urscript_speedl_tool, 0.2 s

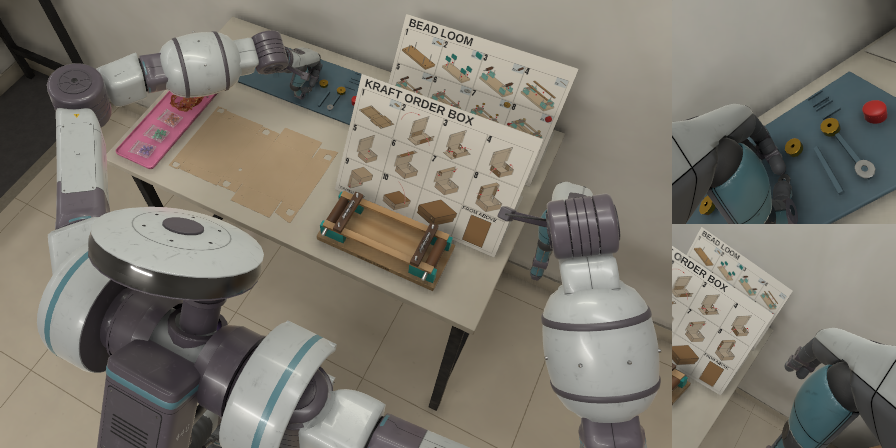R 331 941 547, -1 100 0, 47 0 88, 119, tips 21 -14 152, 30 130 154, 6 130 155. L -135 1261 1230, 0 100 0, -47 0 -88, 2, tips 24 -41 133, 27 -73 135, 9 -54 85. Base. Camera 2068, -4 85 53, 100 5 0

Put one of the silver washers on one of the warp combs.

speedl(in_tool([0.000, 0.000, 0.000, 0.00, 0.00, 0.00]), a=5) # right
rq_move(0) # right
set_thumb([0.000, 0.000, 0.000]) # right
set_index([0.000, 0.000, 0.000]) # right
set_middle([0.000, 0.000, 0.000]) # right
speedl(in_tool([0.003, 0.006, -0.031, 0.00, 0.00, 0.02]), a=5) # left
rq_move(255) # left
set_thumb([0.000, 0.000, 0.000]) # left
set_index([0.000, 0.000, 0.000]) # left
set_middle([0.000, -0.005, -0.004]) # left
set_base([0.000, 0.000, 0.00])
